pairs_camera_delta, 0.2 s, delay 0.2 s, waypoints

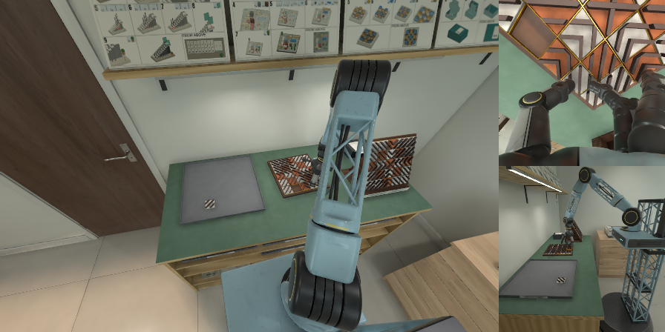R 392 86 1103, 1 69 73, 51 -63 59, 22, tips 0 -24 176, 30 108 170, 0 21 178, -30 107 170. Base. Head -14 47. Camera 920, 0 -68 -73

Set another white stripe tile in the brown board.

position x=+0 y=-5 z=-5 rotation rx=+0.1 ry=+0.0 rz=+0.0 grip=+10 thumb thumb_x=+0 thumb_y=-5 thumb_z=+0 index index_x=+0 index_y=+15 index_z=-11 middle middle_x=+0 middle_y=+6 middle_z=+0 ring ring_x=+0 ring_y=+18 ring_z=-13 | base forward=+0 left=+0 turn_left=+0.0
